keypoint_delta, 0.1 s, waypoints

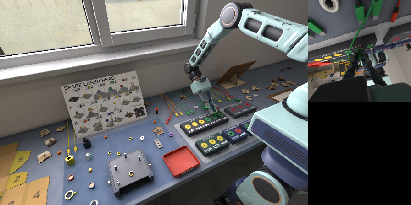R 302 525 665, 33 60 -72, 91 -1 41, 13. Base. Camera 587, -2 57 82, 100 4 0

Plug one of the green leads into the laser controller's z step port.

R500503500512500505489500495 B500500500
